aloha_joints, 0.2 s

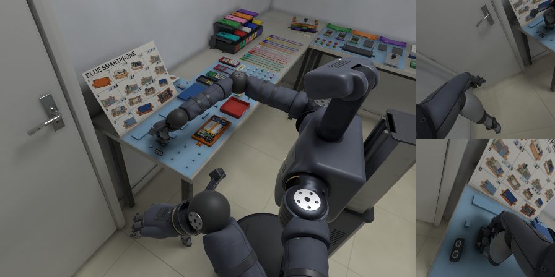R joints 92 12 -100 79 57 -85 98, 639 -40 7, 0 0 -100, 89 -46 0, 0, tips 17 36 106, 19 52 108, 6 44 73, -10 40 66, -21 39 59. L joints 84 100 -47 127 96 -87 29, 365 405 219, 0 0 -100, -100 0 0, 96, tips 15 12 123, 21 -106 124, 4 -106 125, -13 -107 122, -28 -104 102. Torso joints 541. Base. Camera 203 635 800, 23 -68 -69, -93 -37 7
[1.472, 1.752, -0.816, 2.211, 1.680, -1.513, 0.505, 1.00, 0.015, 0.012, 0.123, 0.021, -0.106, 0.124, 0.004, -0.106, 0.125, -0.013, -0.107, 0.122, -0.028, -0.104, 0.102, 1.604, 0.218, -1.738, 1.377, 0.987, -1.484, 1.704, 0.00, 0.017, 0.036, 0.106, 0.019, 0.052, 0.108, 0.006, 0.044, 0.073, -0.010, 0.040, 0.066, -0.021, 0.039, 0.059, 0.541, 0.000, 0.000, 0.000]

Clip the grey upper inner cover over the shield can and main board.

[1.472, 1.752, -0.816, 2.211, 1.680, -1.513, 0.505, 1.00, 0.015, 0.012, 0.123, 0.021, -0.106, 0.124, 0.004, -0.106, 0.125, -0.013, -0.107, 0.122, -0.028, -0.104, 0.102, 1.608, 0.221, -1.735, 1.379, 0.989, -1.487, 1.700, 0.01, 0.018, 0.040, 0.104, 0.020, 0.048, 0.106, 0.006, 0.044, 0.071, -0.010, 0.040, 0.063, -0.020, 0.039, 0.056, 0.541, 0.000, 0.000, 0.000]
